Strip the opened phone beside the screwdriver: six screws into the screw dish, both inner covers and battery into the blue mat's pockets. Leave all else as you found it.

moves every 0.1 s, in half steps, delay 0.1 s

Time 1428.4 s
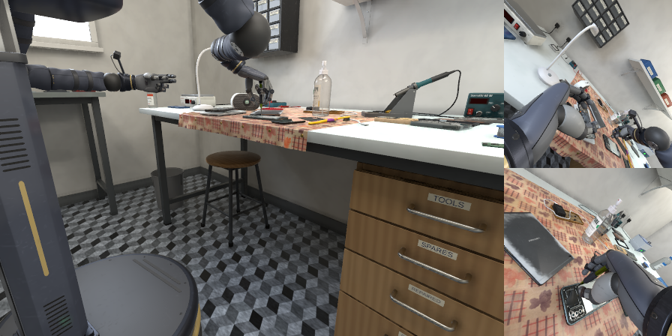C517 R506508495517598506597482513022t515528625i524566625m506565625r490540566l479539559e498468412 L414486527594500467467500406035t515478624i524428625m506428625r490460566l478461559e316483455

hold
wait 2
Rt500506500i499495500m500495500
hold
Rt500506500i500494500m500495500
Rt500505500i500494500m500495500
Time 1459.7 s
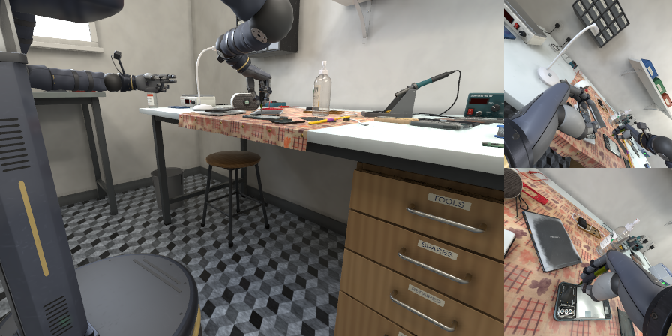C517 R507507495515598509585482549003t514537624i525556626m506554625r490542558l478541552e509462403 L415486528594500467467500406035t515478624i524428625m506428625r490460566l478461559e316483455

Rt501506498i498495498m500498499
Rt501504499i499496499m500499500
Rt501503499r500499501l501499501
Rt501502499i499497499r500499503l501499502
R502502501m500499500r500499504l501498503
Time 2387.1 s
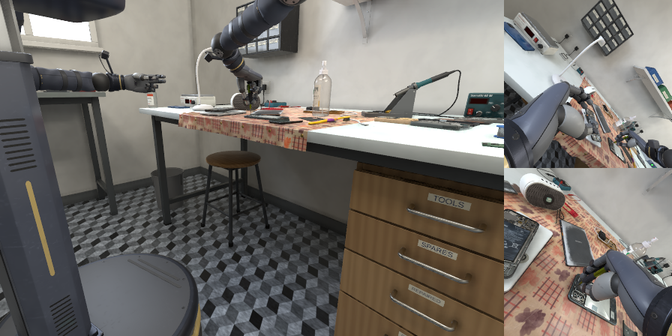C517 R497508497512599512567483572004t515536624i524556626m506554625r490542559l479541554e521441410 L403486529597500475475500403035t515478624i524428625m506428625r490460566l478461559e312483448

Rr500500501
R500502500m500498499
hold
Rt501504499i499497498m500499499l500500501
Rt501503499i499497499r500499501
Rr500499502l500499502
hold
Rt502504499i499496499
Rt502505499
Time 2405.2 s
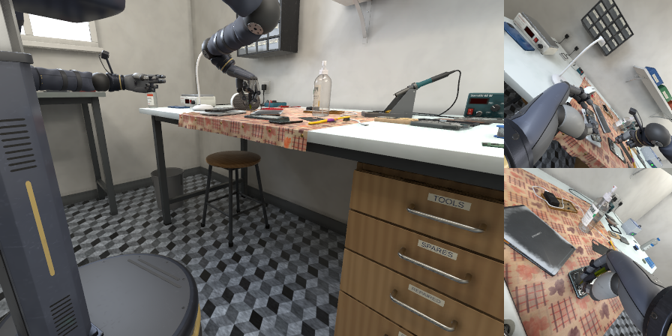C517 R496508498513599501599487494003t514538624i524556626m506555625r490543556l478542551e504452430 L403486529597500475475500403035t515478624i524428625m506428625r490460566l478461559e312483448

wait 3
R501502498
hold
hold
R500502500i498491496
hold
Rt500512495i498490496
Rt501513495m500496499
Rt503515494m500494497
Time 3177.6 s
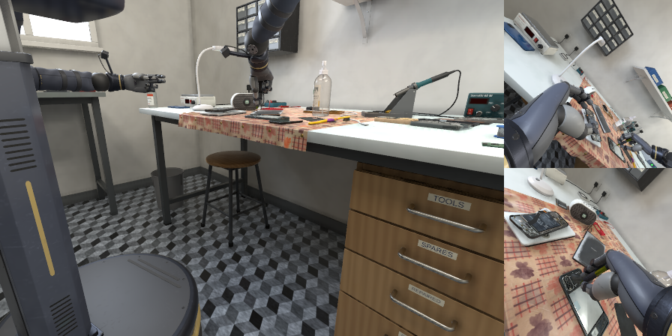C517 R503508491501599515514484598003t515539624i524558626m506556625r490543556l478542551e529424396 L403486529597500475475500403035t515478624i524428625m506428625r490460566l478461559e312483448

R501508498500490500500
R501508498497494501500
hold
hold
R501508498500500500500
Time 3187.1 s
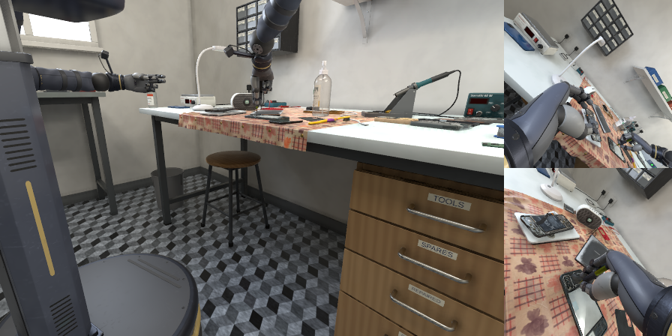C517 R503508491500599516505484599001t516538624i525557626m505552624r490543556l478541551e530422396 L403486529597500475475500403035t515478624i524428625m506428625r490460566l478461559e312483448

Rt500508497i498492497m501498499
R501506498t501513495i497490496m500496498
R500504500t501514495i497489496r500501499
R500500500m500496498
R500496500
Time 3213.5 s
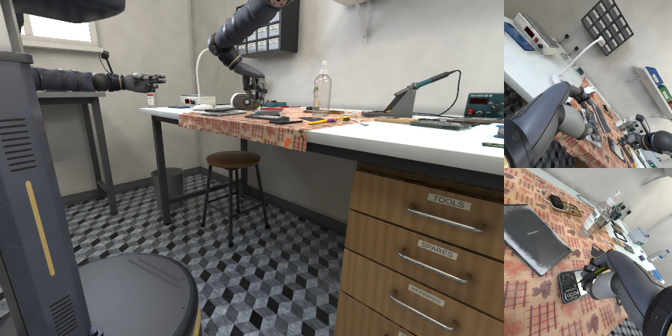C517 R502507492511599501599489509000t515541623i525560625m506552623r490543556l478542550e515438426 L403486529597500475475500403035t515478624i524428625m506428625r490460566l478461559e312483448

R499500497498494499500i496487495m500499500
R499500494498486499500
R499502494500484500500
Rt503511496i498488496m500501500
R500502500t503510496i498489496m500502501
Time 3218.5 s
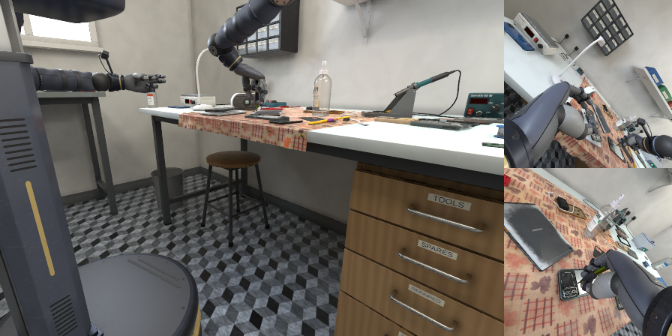C517 R502507491512599502598488517002t515540624i525561626m506553624r490542557l479541552e517438424 L403486529597500475475500403035t515478624i524428625m506428625r490460566l478461559e312483448

Rl500499503
Rt500501500i499496499m501502501r500499503l500499503
Ri499497499
Rr500499502
Rl501500501
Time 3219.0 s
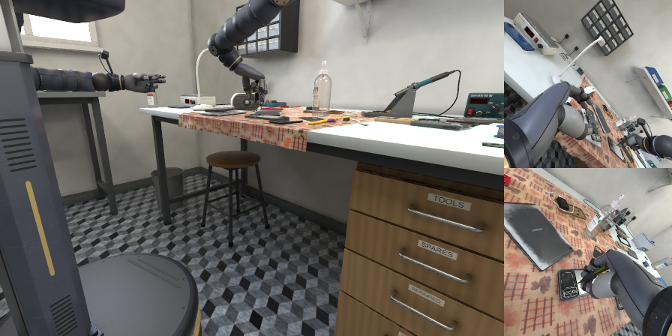C517 R502507491512599502598488517003t515539625i524561626m506553625r490541562l478539557e517438424 L403486529597500475475500403035t515478624i524428625m506428625r490460566l478461559e312483448

Rr500500502
R500498500
R500496500l500500501
R502496501
hold
hold
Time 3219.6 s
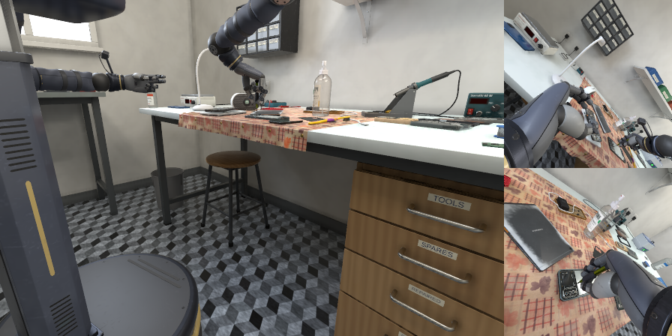C517 R502507491511599502598488517003t515539625i524561626m506553625r490541564l479539558e517437424 L403486529597500475475500403035t515478624i524428625m506428625r490460566l478461559e312483448

hold
R499502502
R499506502
R500506500
hold
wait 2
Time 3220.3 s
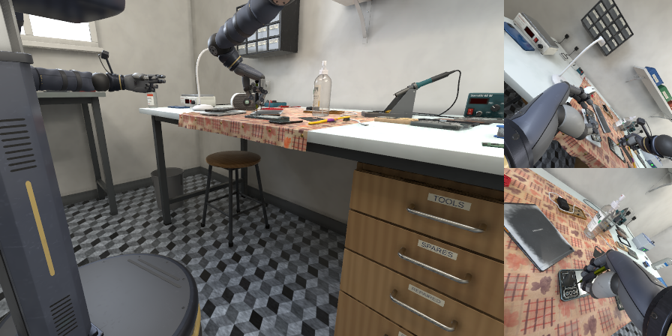C517 R502507491512599502598488517003t515539625i524561626m506553625r490541564l479539558e516438424 L403486529597500475475500403035t515478624i524428625m506428625r490460566l478461559e312483448

hold
hold
R500498500
R500496500
R501496498
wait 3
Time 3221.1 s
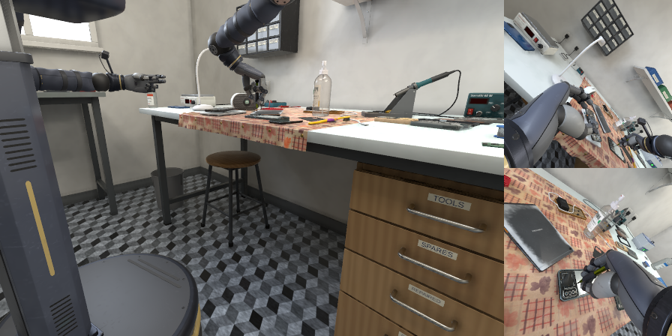C517 R502507491511599502598488517003t515539625i524561626m506553625r490541564l479539558e517437423 L403486529597500475475500403035t515478624i524428625m506428625r490460566l478461559e312483448

R500502500
R500506500
hold
R500502500
hold
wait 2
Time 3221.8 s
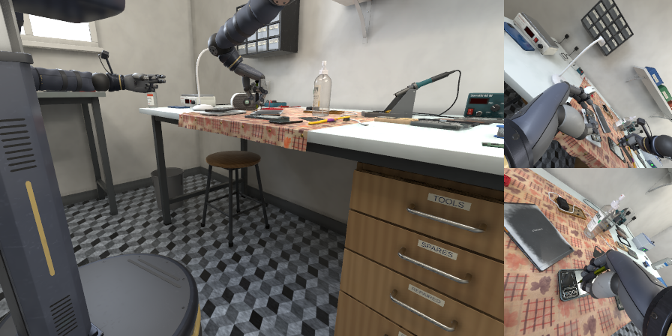C517 R502507491511599502598488517003t515539625i524561626m506553625r490541564l479539558e517438424 L403486529597500475475500403035t515478624i524428625m506428625r490460566l478461559e312483448

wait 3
R500500500
R500498500
hold
R500498500
R500496500
R500496500
R500496500
hold
R501498498
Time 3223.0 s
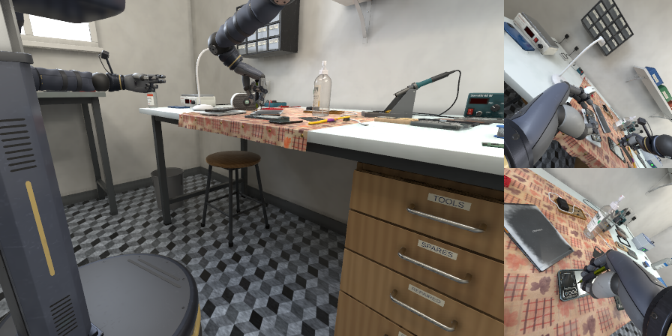C517 R502507491511599502598488517003t515539625i524561626m506553625r490541564l479539558e517437423 L403486529597500475475500403035t515478624i524428625m506428625r490460566l478461559e312483448

R501498498
R500498500
hold
hold
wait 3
R500504500498500499500
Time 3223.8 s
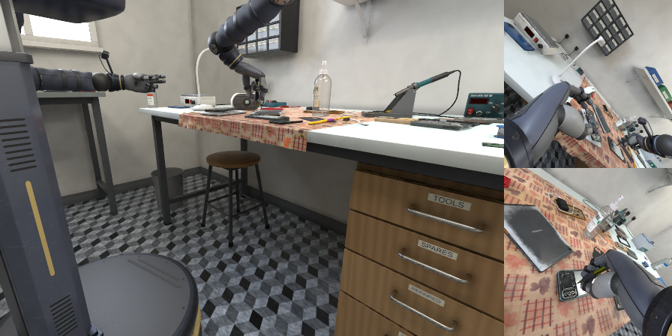C517 R502506491511599502598488517003t515539625i524561626m506553625r490541564l479539558e517437423 L403486529597500475475500403035t515478624i524428625m506428625r490460566l478461559e312483448

R497506501498500496500
R497506501
R500502500
hold
hold
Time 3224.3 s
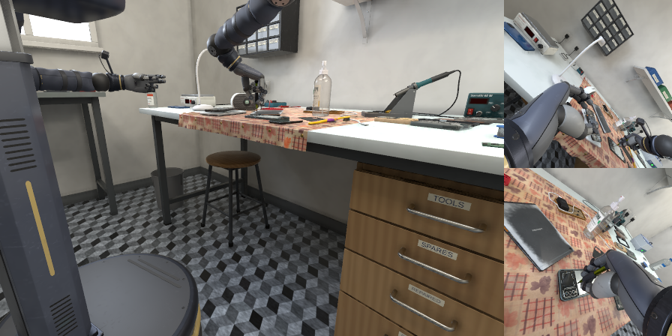C517 R502507491513599501598487517003t515539625i524561626m506553625r490541564l479539558e516438424 L403486529597500475475500403035t515478624i524428625m506428625r490460566l478461559e312483448

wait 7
R500502500
R500504500
R500504500
hold
hold
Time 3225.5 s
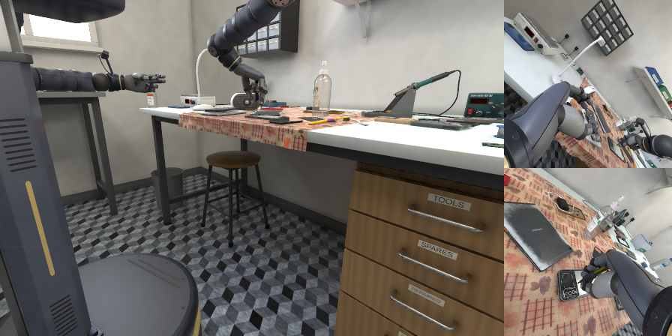C517 R502507491513599501598487517003t515539625i524561626m506553625r490541564l479539558e516438424 L403486529597500475475500403035t515478624i524428625m506428625r490460566l478461559e312483448

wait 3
R500500500e501492503
R500496500
R500496500
hold
hold
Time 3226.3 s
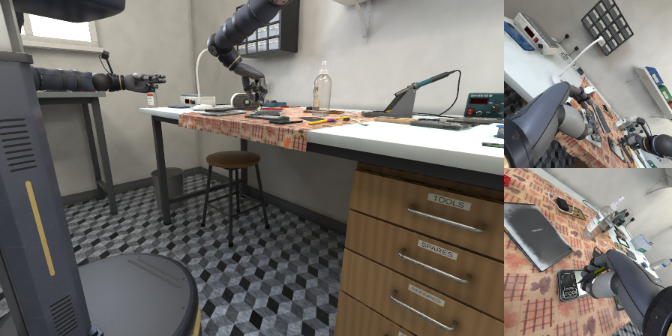C517 R502507491513599501598487517003t515539625i524561626m506553625r490541564l479539558e516437425 L403486529597500475475500403035t515478624i524428625m506428625r490460566l478461559e312483448

hold
R500504500
R500506500
R498506499
hold
hold
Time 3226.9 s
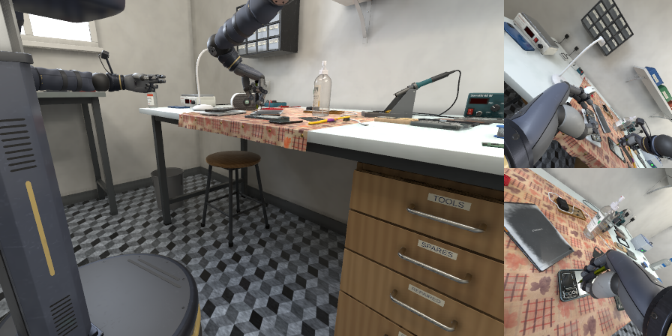C517 R502507491513599501598487517003t515539625i524561626m506553625r490541564l479539558e516437425 L403486529597500475475500403035t515478624i524428625m506428625r490460566l478461559e312483448

hold
R500502500
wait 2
R500500500
R500496500
R500496500
hold
R498498499
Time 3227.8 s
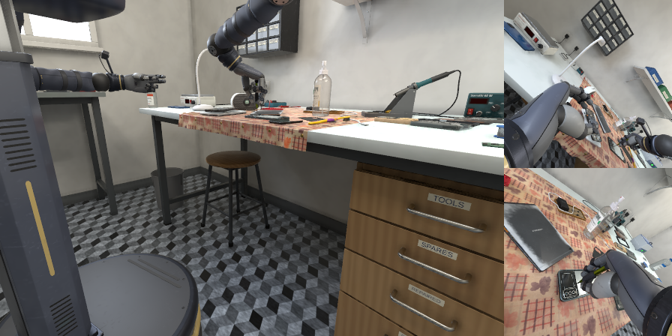C517 R502507491513599501598487518003t515539625i524561626m506553625r490541564l479539558e516437425 L403486529597500475475500403035t515478624i524428625m506428625r490460566l478461559e312483448

hold
R500504500
R500508500
hold
hold
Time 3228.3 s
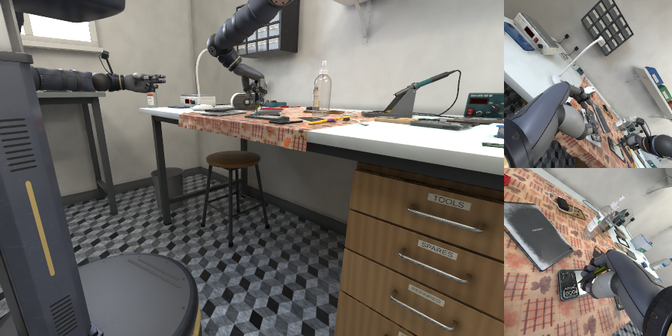C517 R502507491513599501598487517003t515539625i524561626m506553625r490541564l479539558e516437425 L403486529597500475475500403035t515478624i524428625m506428625r490460566l478461559e312483448

hold
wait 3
R500498500
R501496498
hold
hold
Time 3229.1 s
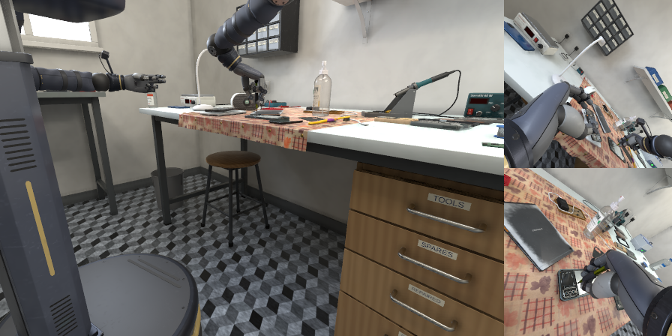C517 R502507491513599501598487517003t515539625i524561626m506553625r490541564l479539558e516437425 L403486529597500475475500403035t515478624i524428625m506428625r490460566l478461559e312483448

R500498500
hold
R500502500
R500506500
R500506500
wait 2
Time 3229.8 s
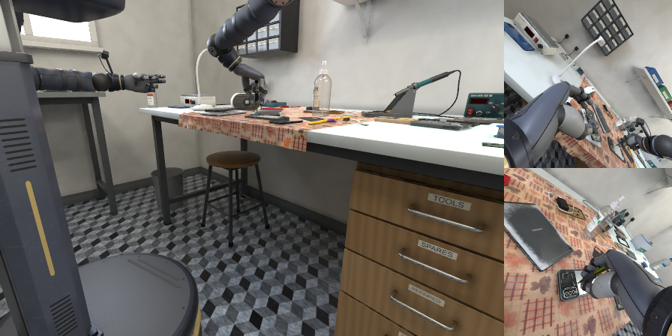C517 R502507491513599501598487517003t515539625i524561626m506553625r490541564l479539558e516438425 L403486529597500475475500403035t515478624i524428625m506428625r490460566l478461559e312483448

hold
hold
hold
R500500500
R500496500
R500496500
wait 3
R500504500
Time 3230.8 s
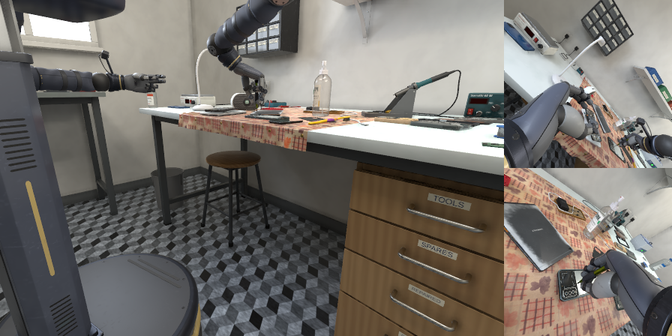C517 R502507491513599501598487517003t515539625i524561626m506553625r490541564l479539558e516437424 L403486529597500475475500403035t515478624i524428625m506428625r490460566l478461559e312483448

R500506500
R500504500
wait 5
R500504500
R500506500
hold
hold
hold
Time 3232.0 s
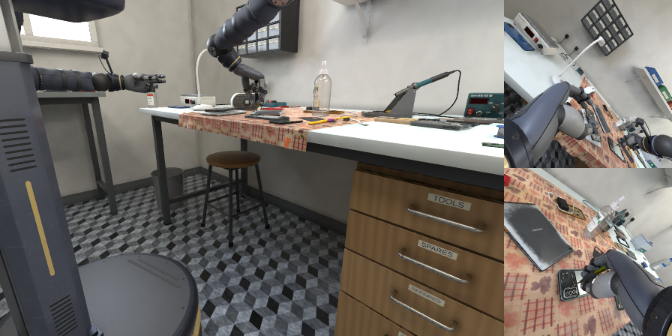C517 R502508491513599501598487517003t515539624i525561626m506553624r490541564l479539558e516438425 L403486529597500475475500403035t515478624i524428625m506428625r490460566l478461559e312483448

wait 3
Rt500500499i500498499m500501500
Rt500499500i500499500m500501500
Rt500498500i500502500m500502500
Rt500497500i500503500m500504500
Rt500496500i499504500m500505501
Rt500491500i499507500m500510501
Rt500492500i499505499m500512501r500500501l500500501
Ri500500499m500511501
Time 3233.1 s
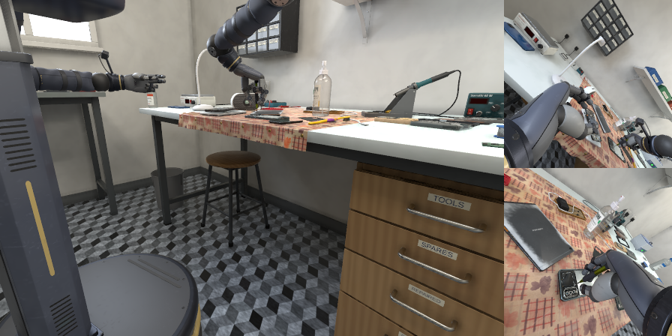C517 R502508491513599501598487517017t515532625i524567626m506561625r490541564l479539558e516438425 L403486529597500475475500403035t515478624i524428625m506428625r490460566l478461559e312483448

Rm500504501
hold
R501506498500506500500m500498500r500499501
R503508499503516499500
R502510501504522498500
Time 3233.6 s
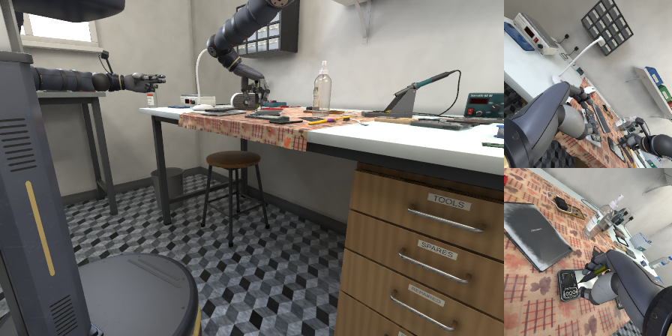C517 R502508491514599501598486514023t515528624i524566625m506567626r490540566l478539559e516438425 L403486529597500475475500403035t515478624i524428625m506428625r490460566l478461559e312483448

R500508500503524499500
R498508499499520502500e487506516
R500508500
hold
R501508498500500500500
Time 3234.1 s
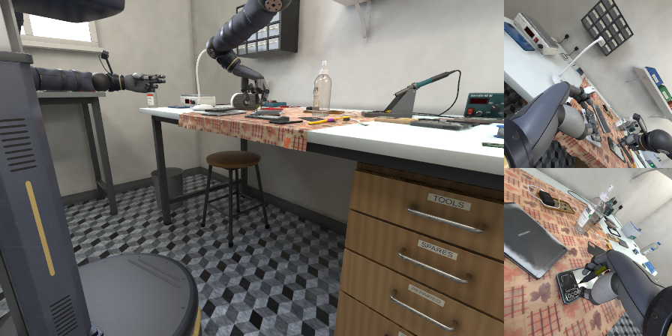C517 R502508492514599501599486499023t515528624i524566625m506566626r490540566l478539559e513440428 L403486529597500475475500403035t515478624i524428625m506428625r490460566l478461559e312483448

hold
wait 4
Rt500505500i500495500m500494500
hold
Rt500505500i500495500m500494500
Rt500505500i500495500m500494500
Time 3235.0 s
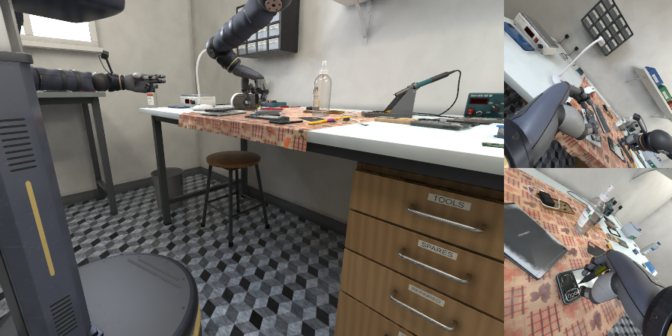C517 R502508492515599501599485498016t515531625i524563625m506562626r490540566l478539559e513440428 L403486529597500475475500403035t515478624i524428625m506428625r490460566l478461559e312483448

Rt500505500i500495500
Rt500503500i500499500m500499500
Rt500503498i499497498m500498498r500500499
Rt501509496i498495498m500495497r500500497l501500498
Rt502515494i498491497m500492496
Rr500500497l501501497
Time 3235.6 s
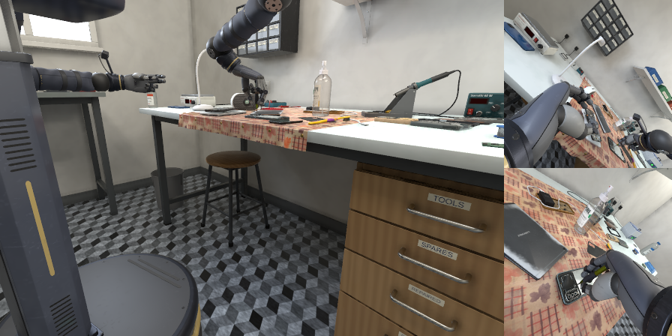C517 R502508492515599501599485498005t515538623i524560625m506556625r490540564l479539558e513440428 L403486529597500475475500403035t515478624i524428625m506428625r490460566l478461559e312483448

Rt501514495i498490497r500500497
R500508500t501514495m499493497r500500497l501500498
R501510498r500500497l500500498
R501512498i498490496r500500497l500500498
R500514496t502515494l500500498
Rm500495498r500501497l500501498
hold
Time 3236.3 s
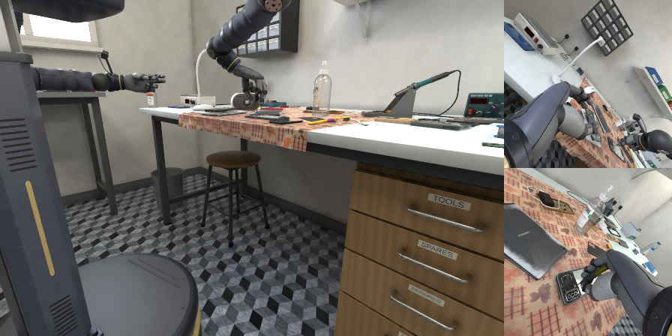C517 R502508492515599501599485498003t515539623i523559625m506554624r490540559l479540553e513440428 L403486529597500475475500403035t515478624i524428625m506428625r490460566l478461559e312483448

R501514498499496502500
R502514497497492501500r500501499l500501499
R500514496497488501500
R500514496499486502500
R502514497499482502500t501514495r499501499l500500499
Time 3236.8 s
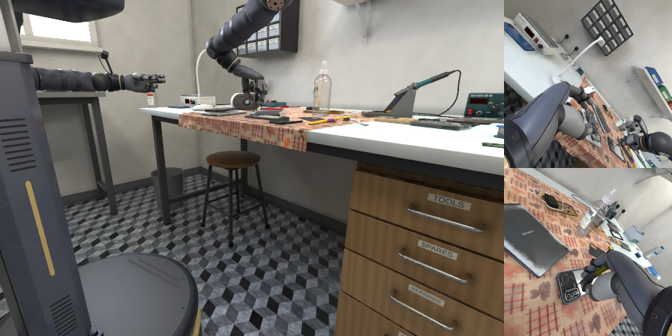C517 R502508492515599502599485505003t515539623i523559625m506554624r490541557l478542552e514440427 L403486529597500475475500403035t515478624i524428625m506428625r490460566l478461559e312483448

R503514495499480502500
R502514494497478501500
R500514496497478501500
R502514497499480502500
R503514495499480502500
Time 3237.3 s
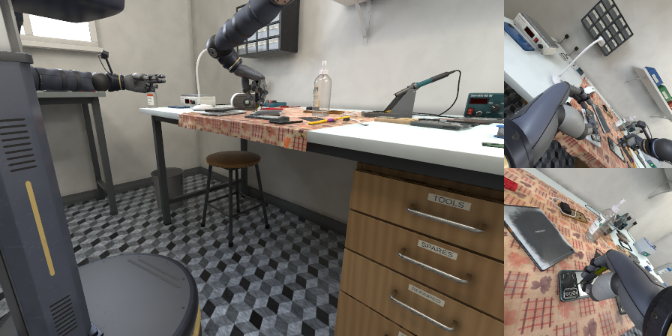C517 R502508491514599505596485524003t515539623i523559625m506554624r490542556l478542551e517438423 L403486529597500475475500403035t515478624i524428625m506428625r490460566l478461559e312483448

R503514495497480501500e511490486
R500514496497480501500e510488488
R502514497497480501500
R503514495497478501500
R503514495499478502500
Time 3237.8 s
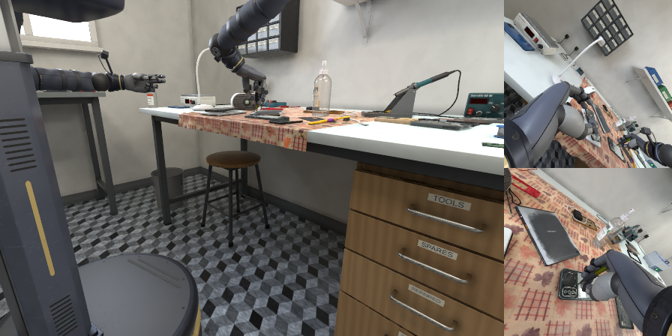C517 R502508491513599507590485542003t515539623i523559625m506554624r490542556l478542551e520435419 L403486529597500475475500403035t515478624i524428625m506428625r490460566l478461559e312483448

R502514497499480502500
R502514497497480501500
R502512497497480501500
R500512496497484501500
R502512497499488502500
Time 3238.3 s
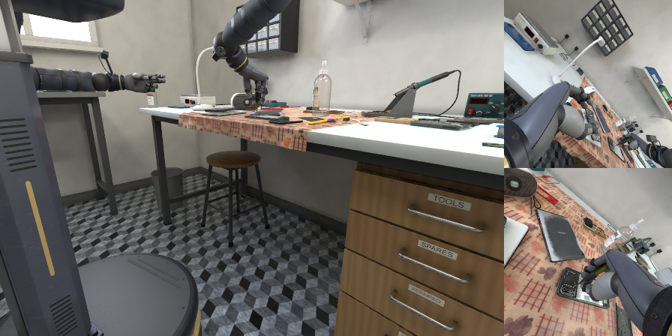C517 R503508491512599510580485558003t515539623i523559625m506554624r490542556l478542551e523433414 L403486529597500475475500403035t515478624i524428625m506428625r490460566l478461559e312483448

R502512497499490502500
hold
R501512498497498501500
hold
Rt500514495i499489496m500496498r500501500
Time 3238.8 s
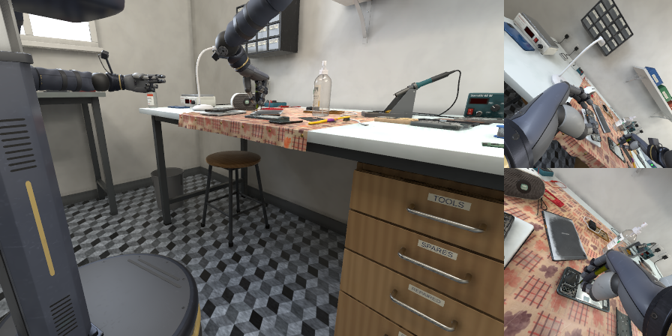C517 R503508491511599510577485562003t515539623i523559625m506554624r490542556l478542551e524432412 L403486529597500475475500403035t515478624i524428625m506428625r490460566l478461559e312483448

hold
hold
hold
hold
hold
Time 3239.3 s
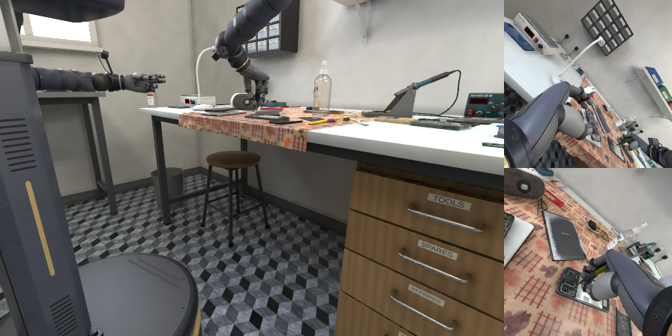C517 R503508491511599510577485562002t514539623i525558625m506555625r490543556l478542551e524432412 L403486529597500475475500403035t515478624i524428625m506428625r490460566l478461559e312483448

hold
hold
Rt504514495m500494498
R502512497499498502500
R502512497499496502500
R500514496499492502500
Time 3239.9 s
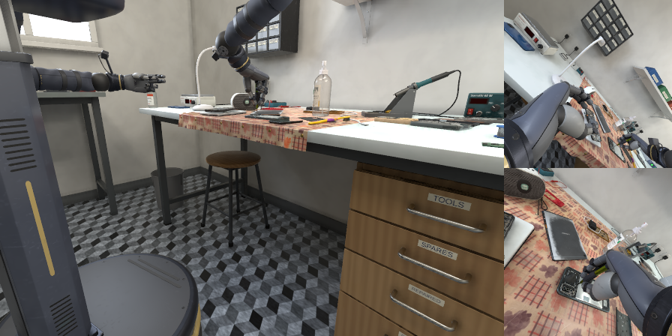C517 R503508491511599510577485563001t514539623i525558625m506554625r490543556l478542551e524432411 L403486529597500475475500403035t515478624i524428625m506428625r490460566l478461559e312483448

R500514496498488499500e503494495
R500516496498484499500
R502516497497482501500t504514495i497489496
R503516495496480502500
R502516497499478502500
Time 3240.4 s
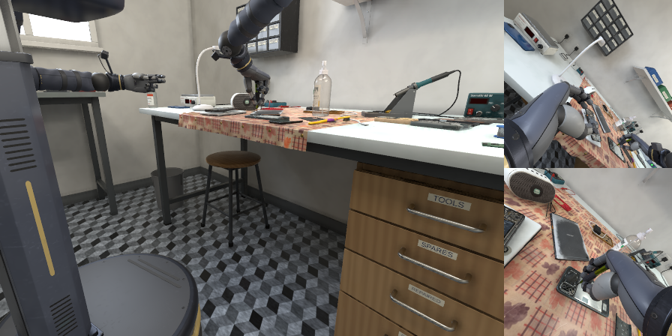C517 R503508491510599512568485571001t514540623i525558625m506553625r490543556l478542551e525430409 L403486529597500475475500403035t515478624i524428625m506428625r490460566l478461559e312483448

R502516497499478502500
R502516497497478501500t504513495m499497498
R502516497497478501500
R502516497497478501500t504512496
R503516495499478502500t505513495e504490491
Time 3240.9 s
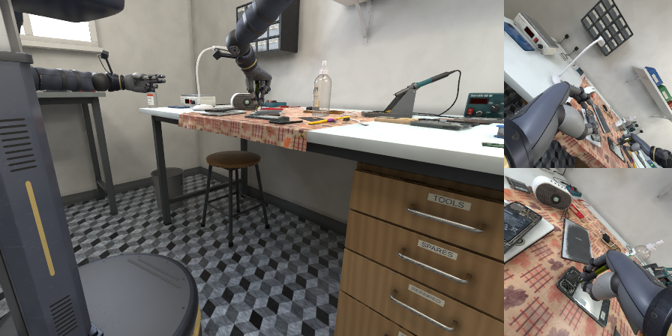C517 R503508491508599513552485584001t514540623i525558625m506553624r490543556l478542551e527427404 L403486529597500475475500403035t515478624i524428625m506428625r490460566l478461559e312483448

R505516496499478502500t505514495m500497499e504490491
R504516498497478501500i496488496m500496499
R504516498497478501500
R504514498497480501500m500497499
R502514497497482501500t505513496i497489496m500499499
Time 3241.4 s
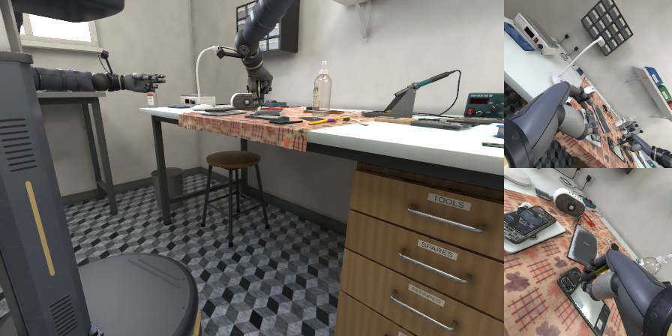C517 R503508491505599515534485593001t514539623i524558625m505552624r490543556l478542551e529424400 L403486529597500475475500403035t515478624i524428625m506428625r490460566l478461559e312483448

R504514498499486502500t504511496i498489496
R504512498499490502500t504510497i498490496m501500500
R502512497497494501500t504509497m501501500
hold
Rt504508497i498491497
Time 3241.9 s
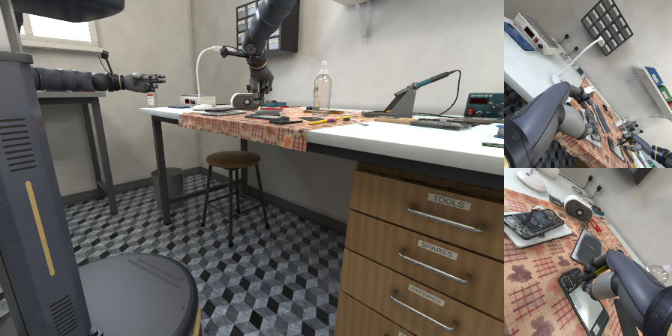C517 R504508491503599515523485596001t515539624i525558626m506553625r490543556l478542551e529422399 L403486529597500475475500403035t515478624i524428625m506428625r490460566l478461559e312483448

R501512498
Rt504510497i497489496m500499500
Rt504512496i497488496m500498500
Ri497488495
Ri497489496
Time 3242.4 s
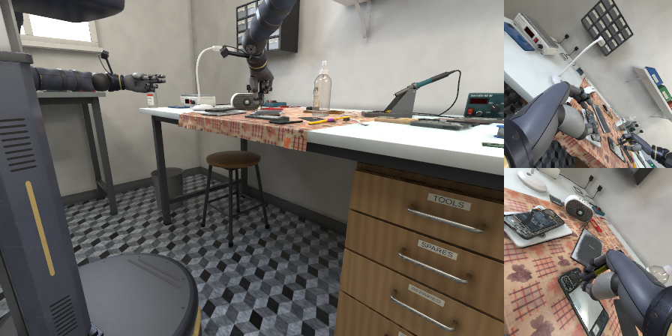C517 R504508491503599515522485596001t515539624i525558626m506553625r490543556l478542551e529422399 L403486529597500475475500403035t515478624i524428625m506428625r490460566l478461559e312483448

Rt502507498i498494498m500500499
R501510498t500501500i500499500m500500499
Rt500499500i500501500m500502500
Rt500497500i500503500m500503501
R498508499500506500500t500496500i500504500m500504501
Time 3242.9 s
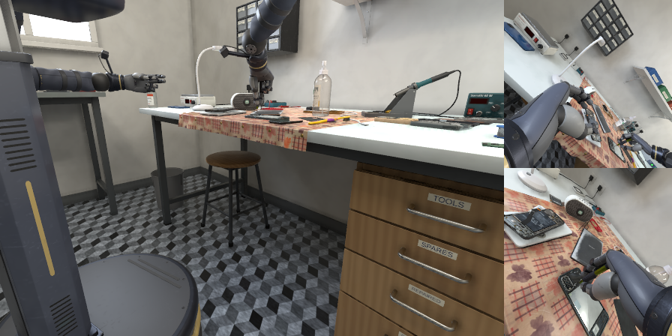C517 R504508491502599514522485596004t515538624i525560626m506553624r490543556l478542551e529422399 L403486529597500475475500403035t515478624i524428625m506428625r490460566l478461559e312483448

R498508499500522500500t500492500i500507499m500511500r500499502l500499501
R496510500500540500500i499506499m500513500r500499504l500499504
R496510500500558500500t500494500i499503500m500511500l500499503e487532535
R496508500499568502500i499500500m500504500r500499506l501499505e482530550
R496508502499570502500m500499500e477532559
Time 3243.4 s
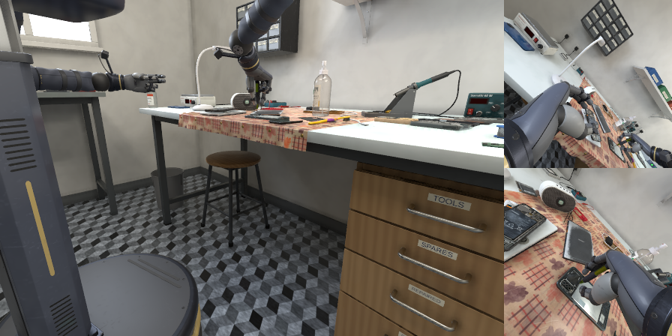C517 R503508491507599514554485583023t514529624i524567625m506567625r490542560l478540554e528427402 L403486529597500475475500403035t515478624i524428625m506428625r490460566l478461559e312483448

R496510502500570500500i500499500r500499505l500500503e471536564
R497510501498570499500r500499503l500500502e465538565
R497508501497570501500r500500502e462536563
R496508502497570501500r500500501l501500501e458536561
R498510503498566499500m500500501l501500501e458534554
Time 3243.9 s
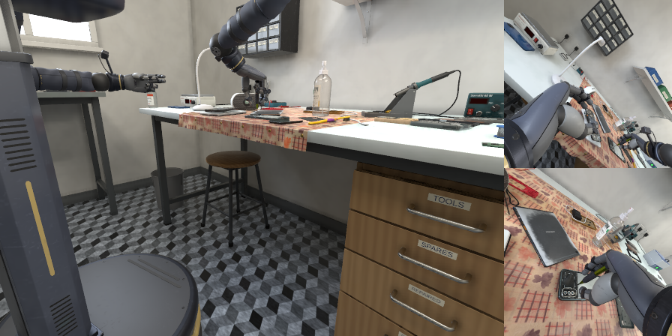C517 R503508491513599507594485532023t514528624i524566625m506566625r490540566l478540558e520435418 L403486529597500475475500403035t515478624i524428625m506428625r490460566l478461559e312483448

R498510503498552499500e463528543
R497508501497534501500l500499501e475516527
R498508499499516502500
R501508498500506500500
hold
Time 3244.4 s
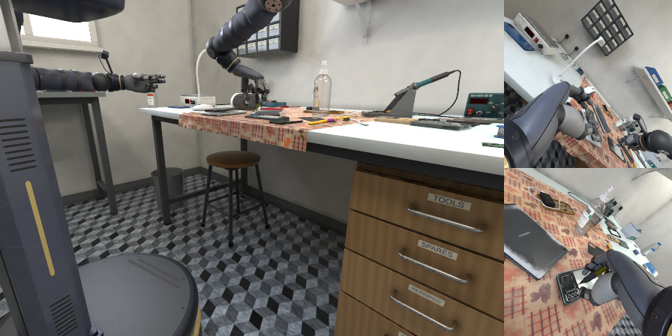C517 R502508492515599502599485499023t514528624i524566625m506566626r490540566l478539559e513440428 L403486529597500475475500403035t515478624i524428625m506428625r490460566l478461559e312483448

hold
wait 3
Rt501503501i500495500m500494500
hold
R500510500t500504500i500495500m500494499
Rt500505500i500495500m500494500
